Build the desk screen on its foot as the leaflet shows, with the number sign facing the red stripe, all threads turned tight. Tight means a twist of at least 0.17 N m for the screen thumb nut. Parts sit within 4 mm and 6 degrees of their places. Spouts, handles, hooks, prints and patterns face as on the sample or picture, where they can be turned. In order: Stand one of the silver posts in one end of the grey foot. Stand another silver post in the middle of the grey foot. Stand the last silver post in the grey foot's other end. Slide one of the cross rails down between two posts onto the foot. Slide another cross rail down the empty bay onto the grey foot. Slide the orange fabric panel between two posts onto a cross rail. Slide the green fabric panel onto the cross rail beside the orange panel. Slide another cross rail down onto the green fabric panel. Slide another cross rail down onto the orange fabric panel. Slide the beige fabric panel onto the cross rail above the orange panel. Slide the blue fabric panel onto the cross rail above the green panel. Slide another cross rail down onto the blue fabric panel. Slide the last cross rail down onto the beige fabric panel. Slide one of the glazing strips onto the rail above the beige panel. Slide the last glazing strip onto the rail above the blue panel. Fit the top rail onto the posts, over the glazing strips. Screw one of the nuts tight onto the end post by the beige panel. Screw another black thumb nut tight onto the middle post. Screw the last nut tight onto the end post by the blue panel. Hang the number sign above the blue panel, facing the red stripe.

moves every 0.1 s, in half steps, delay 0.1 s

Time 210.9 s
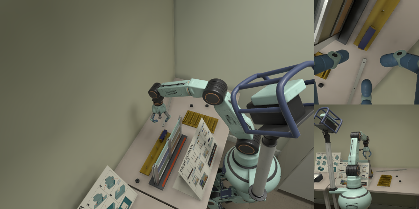C546 R490760472503600497409504541049t500465638i527515633m473515632e559672434

R511542601502496501500t500498503i499500500m501500500
R514544601502496501500t500499499
R515546596502496501500t500501496
R516548598502496501500t500502497i497498499m503498499
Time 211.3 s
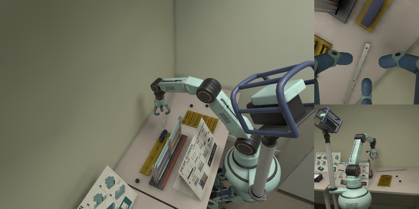C546 R492768491503600498408504539045t500467637i525515632m475514632e556678443

R516550598503494502500t500506498i491495496m509495496
R516550598503494502500t500499499i500499500m500499500
R516548598502494501500t500500499i503502502m496502502
R515548596502496501500i506503502
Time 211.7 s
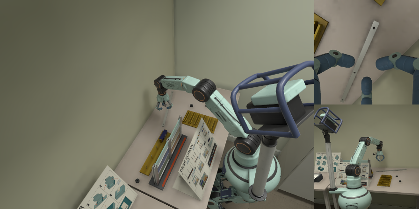C546 R496779515502600499406502535036t500470633i521512631m479512631e553693459

R516550595500496503500
R515552589502494504500m499501500
R513554581503492502500
R510558569503492502500
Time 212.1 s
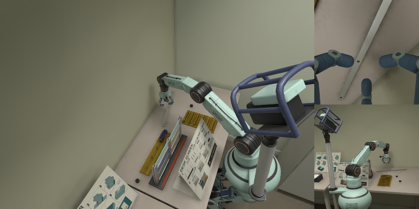C546 R500790536501600499405501530044t500470633i526515632m474515633e552711472

R508560555503492502500
R506556533503490502500
R503546517502492501500
R501524506502496501500
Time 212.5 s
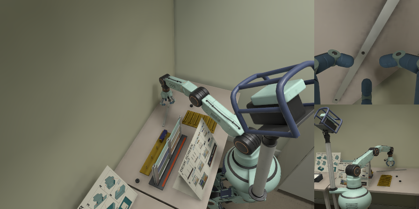C546 R501801545500600500403500525044t500470633i526515632m474515633e553723477

R499508502
hold
hold
R500516500
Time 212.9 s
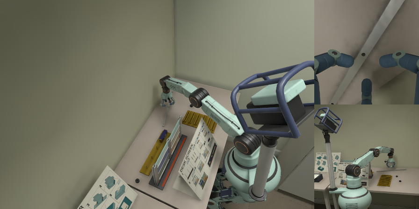C546 R501805546499600501403499523044t500470633i526515632m474515633e553725478

R498532499
R498538499
R499538502
R500536500
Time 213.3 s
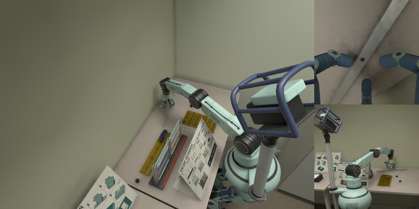C546 R501811546499600501403499523044t500470633i526515632m474515633e552730479

R500528500
R500516500
hold
hold
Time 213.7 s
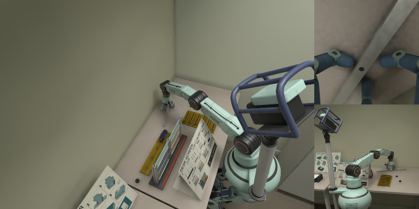C546 R501816546499600501403499523044t500470633i526515632m474515632e552732479

Rt500513500i490495500m510494500
hold
Rt500511500i490494500m510494500
Rt500498499i499499499m502499499
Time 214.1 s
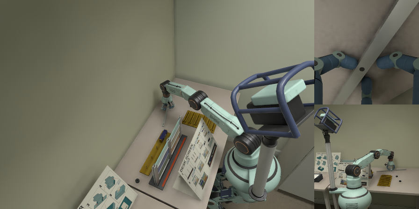C546 R501816546499600501403499523029t500479632i520512632m480511632e552732479

Rt500501497i496497496m505496496
Rt500505495i491494493m509494492
Rt500508495i491494493m509493493
Rt500510496i492494495m508493495
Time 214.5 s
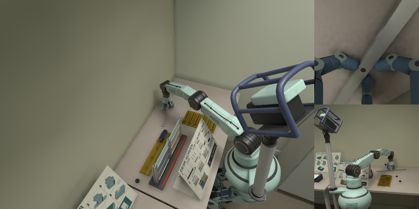C546 R501816546499600501403499523022t500479631i515510630m485510630e552732479

Ri495493497
Rm504492497
Ri497492498
R498492499
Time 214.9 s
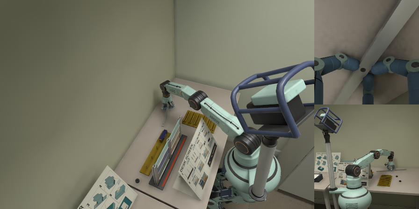C546 R501816546499600501403499523017t500480632i511509629m489509630e552732479

R501476496i498492497m503491496
R500454480t500511494
R499438453500502500500
R497432429i499491497m502490496
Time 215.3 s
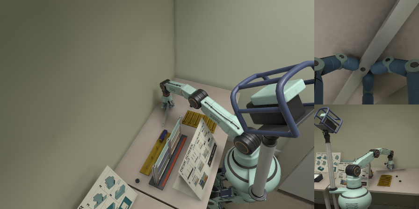C546 R501809543499600501403499523017t500479632i511509630m489509630e552719475

R498436417498504499500
R497438412498504499500
R498438410498504499500
R498438410498504499500t500510494i494494494m507494494
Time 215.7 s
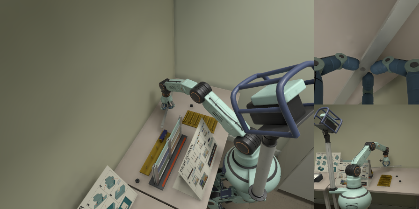C546 R500796525499600501403499526016t500479632i511509630m489509630e553697462

R496438409498504499500
R496438409498504499500
R498438410498504499500
R497438412498504499500i497493496m503493496
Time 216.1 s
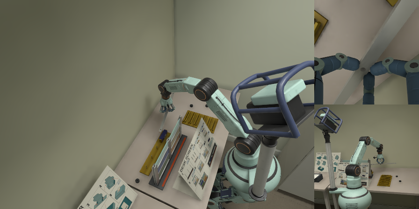C546 R500783505499600501404499529015t500480632i509509629m492509629e557681449

R495438410498504499500
R496438409498504499500
R496438409498506499500
R498438410
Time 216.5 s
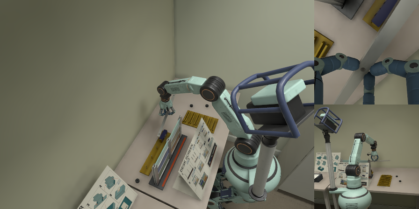C546 R499769485499600501405499532014t500480632i509509629m492509629e563670436

R497440412498504499500
R496440409498504499500m502492496
R497442407498504499500
R497446407500504500500
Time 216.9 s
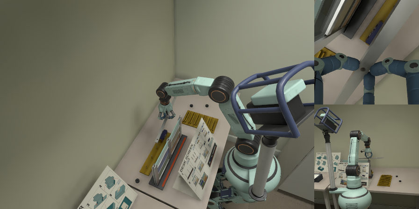C546 R499757465500600501406500535014t500480632i509509629m492509629e570662425

R500448404500506500500
R501454402498506499500
R502462398498504499500t500510494i498492496m501491496
R502478401498504499500
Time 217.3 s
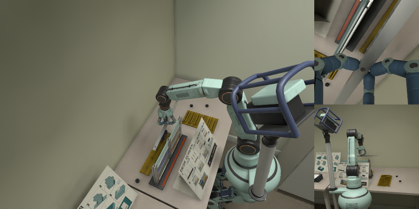C546 R499746444500600501408500539014t500480632i509509629m492509629e578658417

R504496405498506499500t500510495i496494496m504493496
R504516426498508499500
R501530457497508500500
R500528483
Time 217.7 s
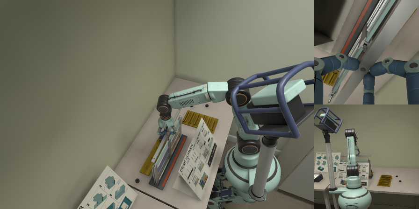C546 R500747426501600501410500543014t500480632i509509629m492509629e580657414

R501514496
hold
hold
hold
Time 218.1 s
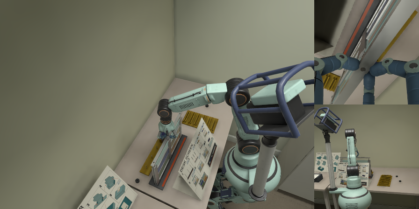C546 R500750425500600500410500544014t500480632i508509629m492509629e580657414

R499502502
R500506500502500501500
R502510501
R502510501
R500510500
